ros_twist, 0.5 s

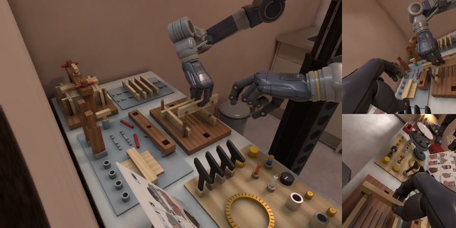R 474 -1 149, 2 -5 -100, -22 97 -6, 7, tips 14 34 124, 23 56 126, 6 56 125, -10 43 56, -22 42 51. L 463 206 255, 33 -34 -88, -61 63 -47, 46, tips 15 -16 124, 24 -78 125, 6 -78 125, -10 -40 66, -22 -39 60. Base. Camera 788 543 549, -29 -75 -59, -93 36 0

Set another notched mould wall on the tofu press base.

right_twist: {linear: {x: -0.002, y: 0.001, z: -0.028}, angular: {x: -0.01, y: 0.03, z: -0.04}}
right_gripper: {position: 0.000}
right_thumb: {thumb_x: 0.000, thumb_y: 0.000, thumb_z: 0.000}
right_index: {index_x: 0.000, index_y: 0.000, index_z: 0.000}
right_middle: {middle_x: 0.000, middle_y: 0.000, middle_z: 0.000}
right_ring: {ring_x: 0.000, ring_y: 0.000, ring_z: 0.000}
right_little: {little_x: 0.000, little_y: 0.000, little_z: 0.000}
left_twist: {linear: {x: 0.000, y: 0.000, z: 0.000}, angular: {x: 0.00, y: 0.00, z: 0.00}}
left_gripper: {position: 0.047}
left_thumb: {thumb_x: 0.000, thumb_y: 0.000, thumb_z: 0.000}
left_index: {index_x: 0.000, index_y: 0.000, index_z: 0.000}
left_middle: {middle_x: 0.000, middle_y: 0.000, middle_z: 0.000}
left_ring: {ring_x: 0.000, ring_y: 0.000, ring_z: 0.000}
left_little: {little_x: 0.000, little_y: 0.000, little_z: 0.000}
cmd_vel: {linear: {x: 0.000, y: 0.000}, angular: {z: 0.000}}
